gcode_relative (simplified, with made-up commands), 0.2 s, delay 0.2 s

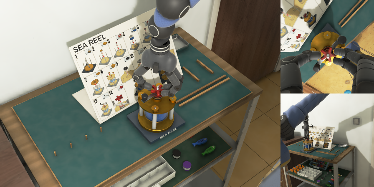R 622 -45 172, 1 1 -100, -86 -51 -1, 33, tips 0 -29 159, 15 27 160, -15 27 160. Base. Camera 54 594 1039, 49 -49 -72, -70 -72 1

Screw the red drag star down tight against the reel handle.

G91 G1 X0.0 Y0.0 Z0.0 A0.0 B0.0 C0.0 S22.2
M100 (thumb) 0.0 1.6 0.1
M100 (index) 0.0 -2.8 0.0
M100 (middle) 0.0 -2.8 0.0
